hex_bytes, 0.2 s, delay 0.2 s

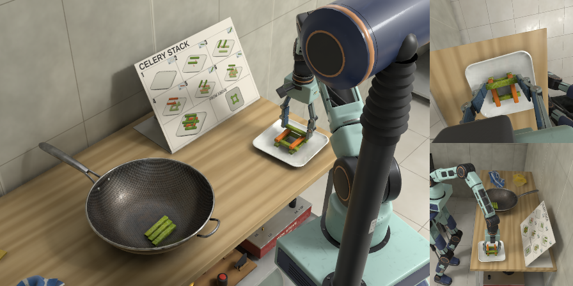R 260 1146 1460, 0 100 0, 77 0 -64, 80. Base. Camera 1204, 0 64 77, 100 0 0

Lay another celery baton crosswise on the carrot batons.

800800800800800800484800800800
